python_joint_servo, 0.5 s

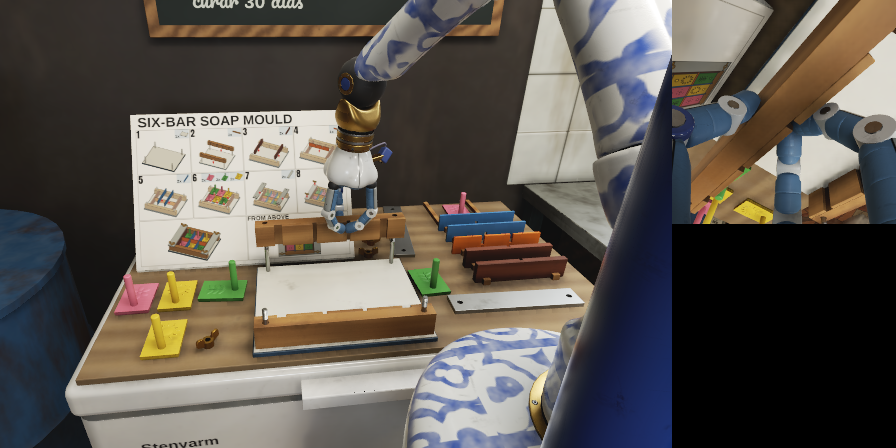R joints -1 34 28 101 -18 43 -153, 511 199 969, 6 9 -99, -98 -16 -8, 17, tips 0 -26 146, 7 10 142, -7 9 142. Torso joints 585. Base. Camera -184 301 1336, 88 -11 -46, -12 -99 1
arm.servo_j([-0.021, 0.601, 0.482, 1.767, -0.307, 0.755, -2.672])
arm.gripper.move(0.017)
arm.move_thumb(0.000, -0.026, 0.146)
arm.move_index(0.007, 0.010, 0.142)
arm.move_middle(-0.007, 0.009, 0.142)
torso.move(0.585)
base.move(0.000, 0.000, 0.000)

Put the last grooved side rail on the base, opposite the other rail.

arm.servo_j([-0.031, 0.632, 0.468, 1.782, -0.327, 0.709, -2.658])
arm.gripper.move(0.002)
arm.move_thumb(0.001, 0.009, 0.125)
arm.move_index(0.000, -0.014, 0.130)
arm.move_middle(-0.009, -0.012, 0.136)
